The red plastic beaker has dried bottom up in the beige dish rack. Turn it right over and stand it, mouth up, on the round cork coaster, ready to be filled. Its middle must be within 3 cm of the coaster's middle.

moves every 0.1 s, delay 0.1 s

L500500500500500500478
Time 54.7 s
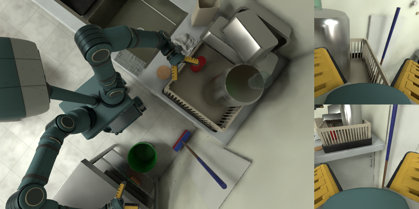C587 R468710151582507557558488419087e380655170 L534692298562507422422504438087e446633307

L503499503501498501500
L509498507502495504500
L515496512503492507500
L521495516503489510500
L524495520504487512500
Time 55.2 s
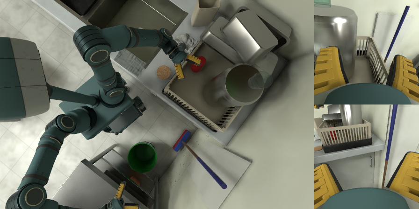C587 R468710151582507557558488419087e380655170 L540690302569516429428500430067e445633306

L525495521505485512500
L525496520505485511500
L525496520504484511500
L524497520504484511500
L523498520504483511500
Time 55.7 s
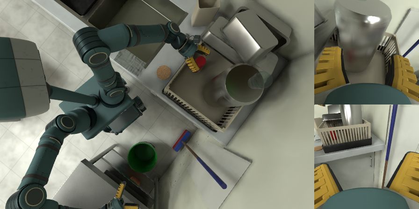C587 R468710151582507557558488419087e380656170 L552688312579534449448493415066e445633305

L521500518504483510500
L520501517504482508500
L519503516504482507500
L518505515504482506500
L515507514504481505500
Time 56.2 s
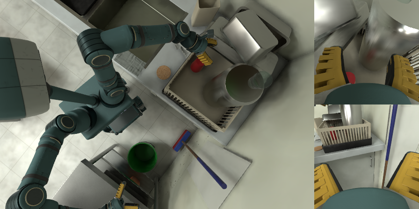C587 R468710151582507557558488419087e380655170 L562689321584550477478493403066e448633304

L513509513504481504500
L511512511503481502500
L510514510503481500500
L508515508503480500500
L506516507502480499500
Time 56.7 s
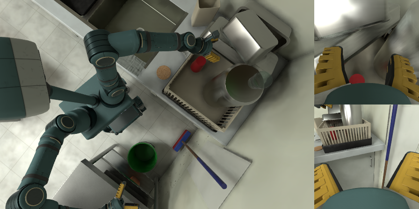C587 R468710152582507557558488419087e380655170 L569695328584554509512498401066e453633304

L503517505502480499500
L502518502501481499500
L501518502501480499500
L501517499501480499500
L499516498501480499500
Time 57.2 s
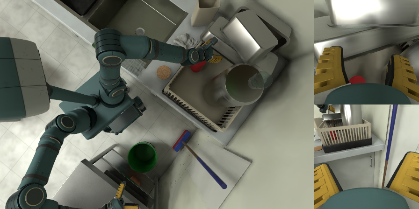C587 R468710151582507557558488419087e380655170 L570704329576552539546500411066e460635305

L498516497500480500500
L497516495499481500500
L496517492499481500500
L495517490499481501500
L495518489499480501500
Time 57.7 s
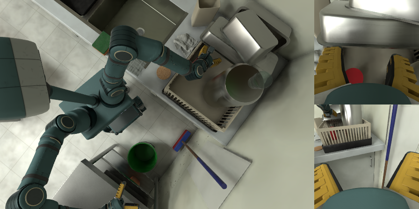C587 R468710151582507557558488419087e380655170 L568713326555553565576499435066e473640311

L493520488498480501500
L492522487498481501500
L491523487498481502500
L490524486498481502500
L491521488498484501500
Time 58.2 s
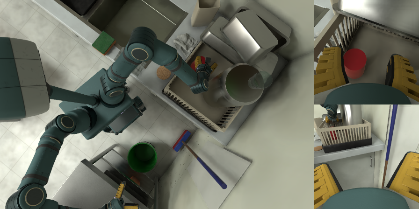C587 R468710151582507557558488419087e380655170 L565723320531556577593499463066e485647313

L493517491499488501500
L495510495500493501500
hold
L500501500500499500500
L500500500
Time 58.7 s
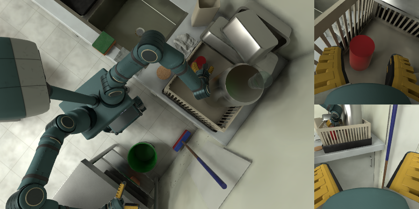C587 R468710151582507557558488419087e380655170 L562729316519557580597500477066e493653313

hold
L499503502
L498509505
L498517513
L499524520
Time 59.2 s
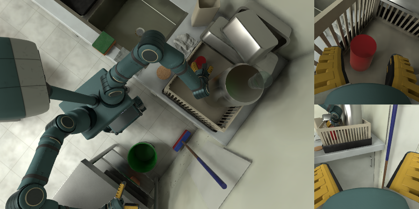C587 R468710151582507557558488419087e380656170 L561733319519557580597500477066e494654314

L500525523
L502523521
L502516516
L502510510
L501504506
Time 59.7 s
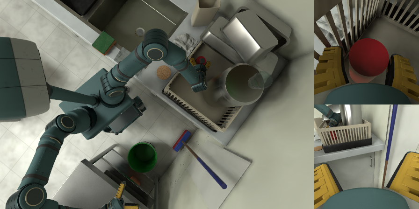C587 R468710151582507557558488419087e380656170 L562743328519557580597500477066e497658317

L501501502
hold
hold
L500500500500500500483
hold
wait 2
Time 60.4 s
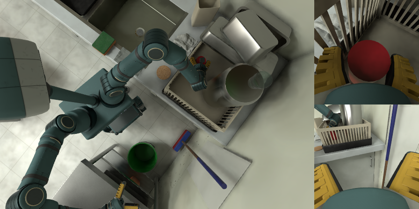C587 R468710151582507557558488419087e380656170 L562743329519557580597500477066e497658317

hold
hold
hold
R504501505501501501500 L500497500
R512502513503503504500 L500493499500500500490
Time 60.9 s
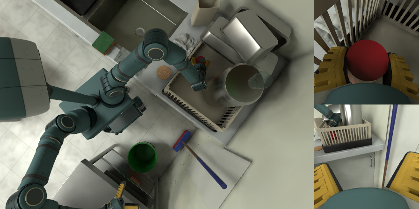C587 R468710152582507557558488419087e380656170 L562743329519557580597500477055e497658317

R522503524506505506500 L500487497
R530504533509506509500 L499481495499500499500
R534504539511507511500 L497477491499500497500
R535504542511508511500 L495476486499500496500
R536504543511509511500 L493475480498500495500
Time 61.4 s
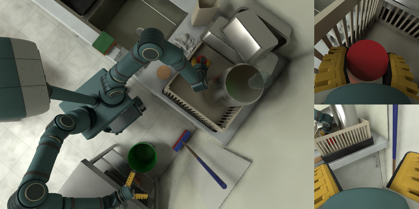C587 R482712167586511550550508414087e384652175 L561735326520557579597497477055e493654316

R535503544511508512500 L491475476498500493500
R534502545511508513500 L488474472497500492500
R532502545511508513500 L486474471495500491500
R531501546512508513500 L483474470494500491500
R529499548512507513500 L482474469493500490500
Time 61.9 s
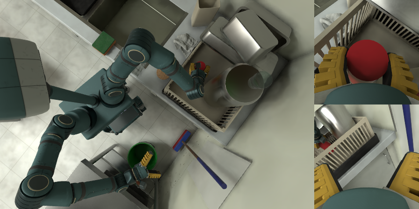C587 R501714193589523540530538412087e394649184 L555720310530559575595480478055e480643310

R527498547512507513500 L481476471491501490500
R525497549512507513500 L481477473489502490500
R523496548513506514500 L481478477488502490500
R520495547513506514500 L483480480486503491500
R518493547513506513500 L484483483484504492500
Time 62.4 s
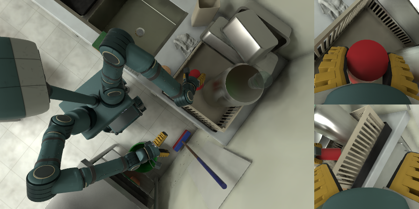C587 R513712216586535537510560420087e401647190 L546709298542565564590461480055e465637306

R514493547512505513500 L486485488484504492500
R512493547512504513500 L488487493483505493500
R511492545512504512500 L489490496482505494500
R508492543512504512500 L491492501482505494500
R505491542512503512500 L491494504481506495500
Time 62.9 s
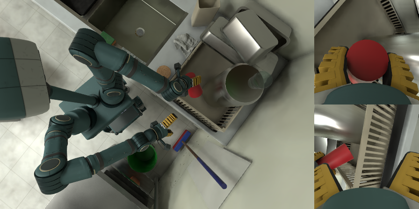C587 R519709240580546539488576436087e409648196 L539702293556574538582444488055e442632304

R503490539512502512500 L491496508482506495500
R502489539512502512500 L490498510482506495500
R501488538512501513500 L489499513482506495500
R499486538512499513500 L487499516482506495500
R498485536512498514500 L484500518482505495500
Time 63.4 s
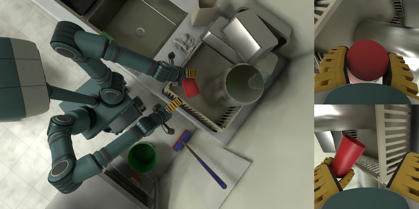C587 R520703261569554547467582454087e417654194 L534701298566575507575434499055e426634311

R498485535512498514500 L483501518482505495500
R498485535513497515500 L483501521482505495500e473534561
R497485535512497515500 L484502523482505495500e475545568
R497486531511496514500 L485503522482505496500e478551565
R496486528511496514500e521518506 L486503520483505496500e481557559
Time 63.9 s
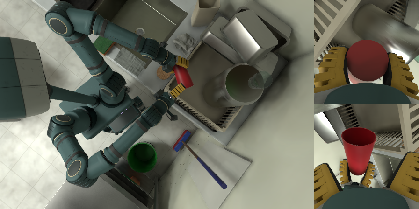C587 R519695279552559562447579469087e428663194 L525701309572566477569429515055e411649338

R497489523510496512500e520519505 L488502517486505497500e486554548
R498492519507497509500e516516505 L492502513489504498500
R500495511504499505500e510510503 L496501508493502499500
R500498503e505505501
Re501502499
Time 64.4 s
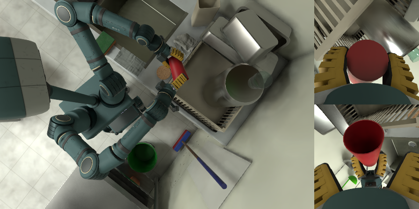C587 R518691288539558571436573476087e437671197 L521702315572556459567430525055e404673360

R500500499501499500500
hold
R500500500500500500500
hold
hold
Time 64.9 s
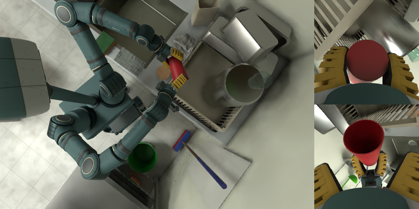C587 R518690288539558572436573476087e437672196 L521702315572556460567430525055e404673359

R503504504
R506509510498500498500
R510515517
R512517523498500498500
R512517520
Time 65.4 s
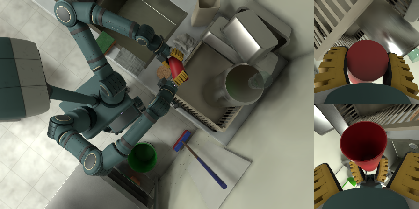C587 R521695293540558571437574475087e439672200 L521702315573556460567430525055e404673359

R508512515 L500500500
R504506506
R501502502
hold
hold
R500499500500500500471
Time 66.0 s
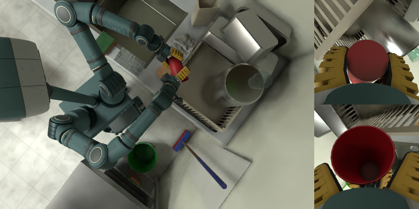C587 R524699298540559570438574474087e443675205 L521702315572556460567430525055e404673359

hold
hold
hold
hold
hold
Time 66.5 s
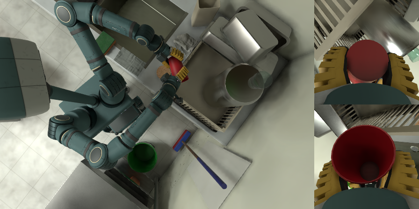C587 R524699298540559570438574474063e443675205 L521702315572556460567430525055e404673359

hold
hold
R500500500500500500490 L500500500500500500533
hold
hold
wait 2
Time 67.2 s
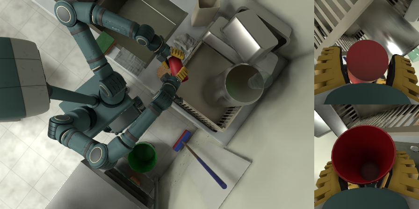C587 R524699299540559570438574474062e443675206 L521702315572556459567431525080e404673359

hold
L498499501
R500500498 L492494505
R499499496498499499500 L485489510501500499500
R495497492493498498500 L478483517502499498500
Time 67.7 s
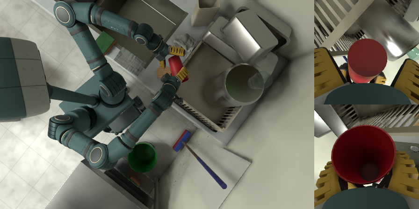C587 R524699298540559570438574473062e443674205 L518700317573556460567430525087e400676359

R491496491489496497500 L475482521503498498500
R487496493485495496500 L480485521504497498500
R486498495483494495500 L488491518504497498500
R485499498482495495500 L495495515504498499500
R485501500481495494500 L497495513504498499500
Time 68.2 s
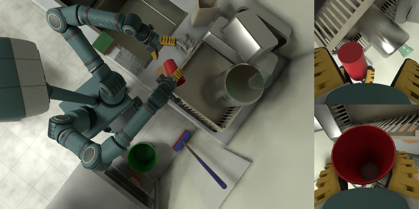C587 R518698294540571558446570452062e439669206 L509694326576555466564426523087e390682357

R485502503482496494500 L498495511503498499500
R485504504482496494500 L498496511503497499500
R486506506482497494500 L499497510502497499500
R486508508482497493500 L500497510502497499500
R488511510482497493500 L501497509502498500500
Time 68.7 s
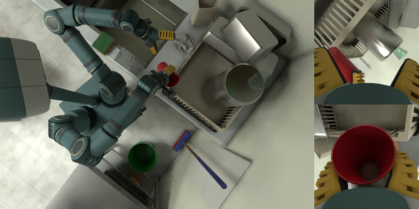C587 R510700296545581536458555428062e433659214 L508691332578556472561424522087e388682355

R488514512482497493500 L501496508502498500500
R490517514482497492500 L501496508502498500500
R491520515482498491500 L501496508502498499500
R492524517483498491500 L502497508502498499500
R494528519483498491500 L502497508502498500500
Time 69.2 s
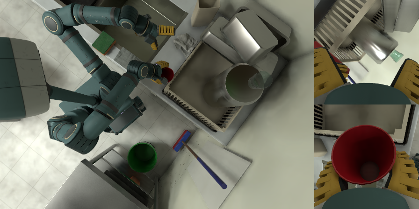C587 R505710304558581510469533411062e430653231 L509689337580556478560423521087e387680353

R497532520483499491500 L502497507502498500500
R500536520484499490500 L501497506
R503542522483499489500 L502497506501498500500
R506546521484499489500 L502497506501498500500
R507547519486500490500 L502498504
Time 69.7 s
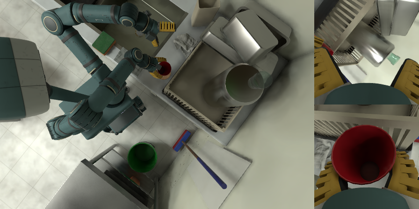C587 R505727314570571490475512404062e432657249 L509688340580557482560423521087e388678353

R506547515488500491500 L501498503501499499500
R504539510493500495500
R502532505496500497500 L500499501
R501522501499500499500
R500515500
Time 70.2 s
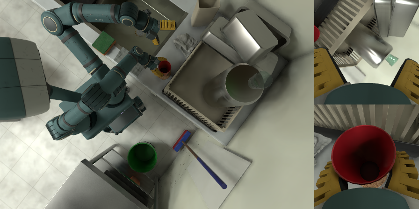C587 R507748320577560480475500403062e436670267 L510687341581556483559422521087e388678352

hold
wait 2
R500505499
R500505499500500501521
hold
hold
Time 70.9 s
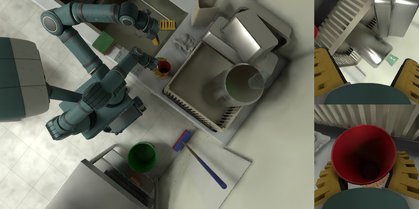C587 R507749320578559480475499403062e437672269 L510687341581556483559422521087e388678352

hold
hold
hold
hold
R496496501
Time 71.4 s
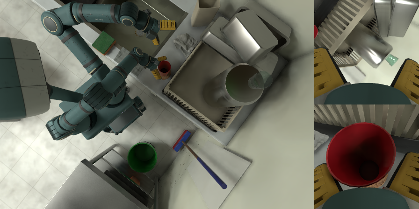C587 R507750320577560480475500403087e437672269 L510687341581556483559422521087e388678352

R490491503
R480481506
R472472507
R469465508
R470462508
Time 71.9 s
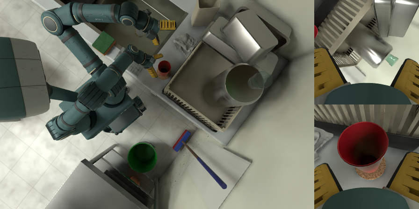C587 R498741322577560480475500403087e430663267 L510687341581556483559422521087e388678352

R477468506
R484476505
R492487502
hold
R500499500
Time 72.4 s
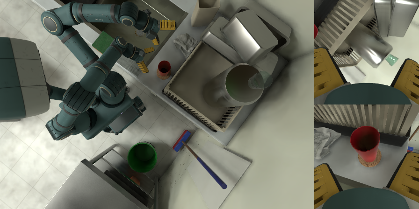C587 R489729324577560480476500403087e425657266 L510687341581556483559422521087e388678352

hold
hold
hold
hold
hold
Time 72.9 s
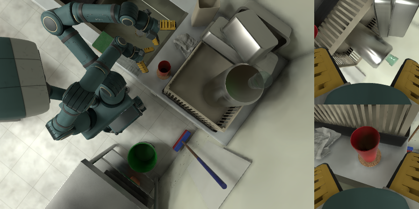C587 R489728324577560480475500403087e424657266 L510687341581556483559422521087e388678352

hold
hold
hold
hold
hold
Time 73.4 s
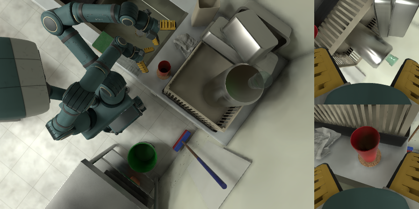C587 R489728324577560480475500403087e424657266 L510687341581556483559422521087e388678352

done
